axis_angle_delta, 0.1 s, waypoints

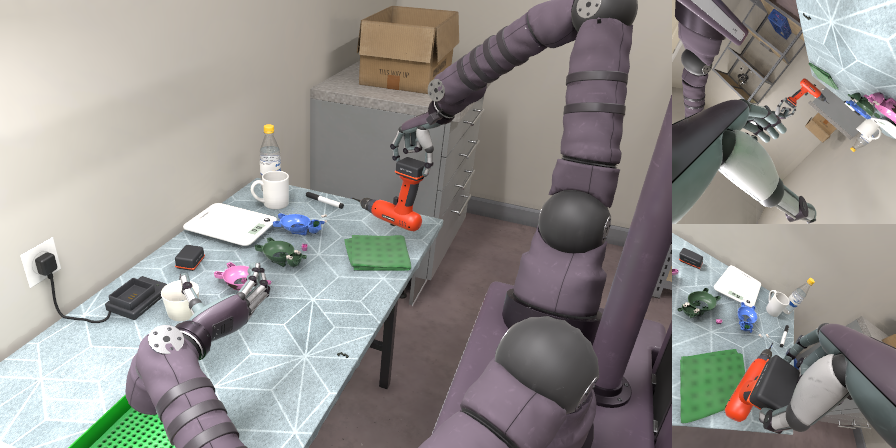R 449 -516 922, -1 0 -100, 96 -29 -1, 40, tips 16 4 140, 16 80 141, 6 38 65, -9 37 57, -23 36 52. L 616 83 906, 62 -77 16, 76 64 13, 102, tips 15 17 139, 21 -100 141, 4 -100 140, -12 -101 136, -28 -103 121. Camera 85 770 1505, 35 -79 -50, -91 -42 2

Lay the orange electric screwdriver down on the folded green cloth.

right position: 0.0 -0.9 -2.4; rotation: 0.04 -0.36 -0.93 0.5; gripper: 2.4; thumb: 0.2 3.9 -0.7; index: 0.2 -4.0 -1.3; middle: 0.0 -0.1 0.0; ring: 0.0 -0.1 0.0; little: 0.0 0.0 0.0
left position: 0.0 0.0 0.0; rotation: -0.50 0.80 0.34 0.6; gripper: 10.2; thumb: 0.1 -0.1 0.1; middle: 0.0 0.0 0.0; ring: 0.0 0.0 0.0; little: 0.0 0.1 0.0
